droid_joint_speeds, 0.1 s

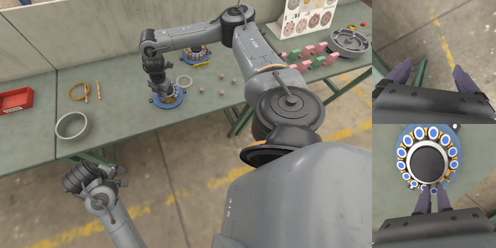R joints 74 73 -88 93 -77 -5 26, 430 -485 80, 0 0 -100, -99 11 0, 19. L joints 22 -10 -36 91 12 -115 26, 462 -35 85, 0 0 -100, 0 100 0, 94. Torso joints 444. Base. Head -73 64. Camera 178 -59 736, 12 -42 -90, -96 -29 0

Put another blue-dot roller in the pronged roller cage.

[-0.08, -0.04, -0.02, -0.05, 0.09, -0.02, -0.03, 0.62, 0.00, 0.00, 0.00, 0.00, 0.00, 0.00, 0.00, 0.00, 0.000, 0.000, 0.000, 0.00, 0.00, 0.00]
